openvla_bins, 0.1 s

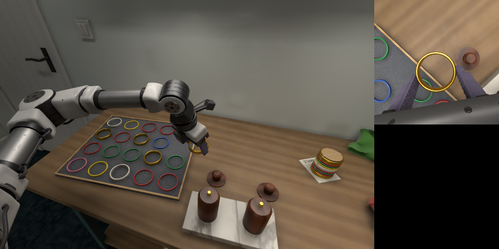R 31 69 612, 27 60 75, 67 44 -60, 67. Base. Camera 538, -2 -80 -60

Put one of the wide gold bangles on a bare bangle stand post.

139 132 110 128 123 124 141 128 128 128
